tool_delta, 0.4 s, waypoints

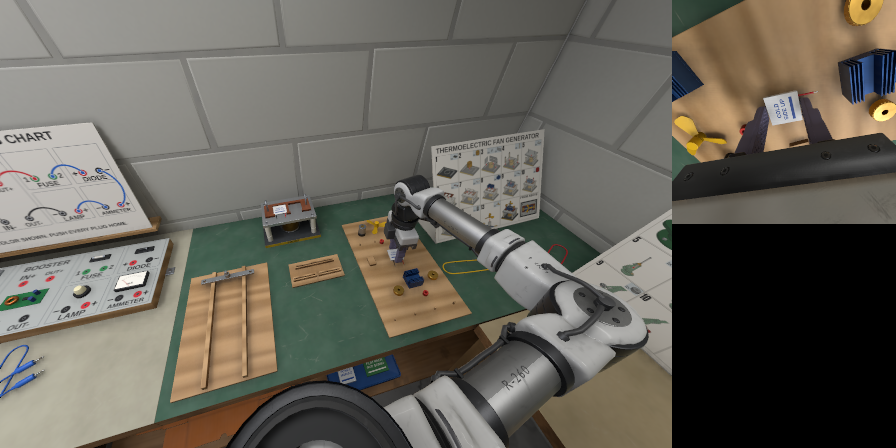R 178 568 476, 0 100 0, 15 0 -99, 41. Base. Camera 590, 0 69 72, 100 0 0

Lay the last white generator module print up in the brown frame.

R500500493500500499493 B500500500
